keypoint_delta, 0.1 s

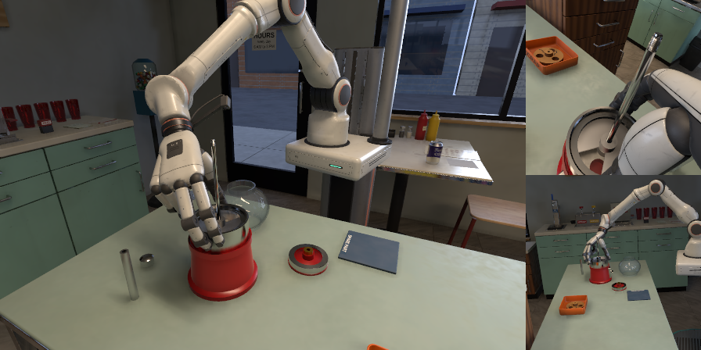R -98 306 511, 34 94 -1, -1 -1 -100, 124, tips 21 -10 177, 34 135 178, 9 135 178, -15 61 79, -31 60 72. Base. Camera 450, 0 38 93, 100 1 0

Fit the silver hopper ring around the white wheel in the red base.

R500500500500500512500500487t500494498i500513499m500514500r501496505l500498504 B500500500
